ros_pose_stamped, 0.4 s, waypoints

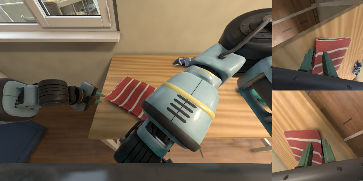R 327 -63 857, 49 -29 -83, -70 44 -57, 24. L 483 186 858, 49 -31 -82, 69 -44 58, 24. Base. Head 0 50. Camera 210 0 1247, 64 0 -77, 0 -100 0
right_pose: {position: {x: 0.3274, y: -0.0627, z: 0.8570}, orientation: {x: -0.465, y: 0.835, z: -0.256, w: 0.148}}
right_gripper: {position: 0.0243}
left_pose: {position: {x: 0.4834, y: 0.1862, z: 0.8580}, orientation: {x: 0.836, y: 0.458, z: 0.145, w: 0.267}}
left_gripper: {position: 0.0243}
base: {forward: 0.0000, left: 0.0000, turn_left: 0.000}
head: {pan: 0.001, tilt: 0.872}

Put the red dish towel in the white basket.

right_pose: {position: {x: 0.3230, y: -0.0607, z: 0.8620}, orientation: {x: -0.464, y: 0.835, z: -0.257, w: 0.148}}
left_pose: {position: {x: 0.4794, y: 0.1886, z: 0.8628}, orientation: {x: 0.836, y: 0.457, z: 0.144, w: 0.267}}
base: {forward: 0.0001, left: 0.0001, turn_left: 0.000}
